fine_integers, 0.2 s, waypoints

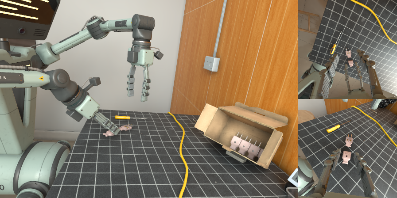R 478 -177 30, 54 46 -71, 65 -76 0, 45. L 567 -102 131, 0 -1 -100, 65 -76 1, 60. Camera 524 -764 314, 13 95 -29, 99 -10 10
47773,-17731,3047,-25166,-9232,-10430,4536,56720,-10209,13051,29419,10787,20,6028

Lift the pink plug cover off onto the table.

47096,-18209,5663,-25164,-9334,-10405,4533,56754,-10185,13034,29488,10665,197,6028
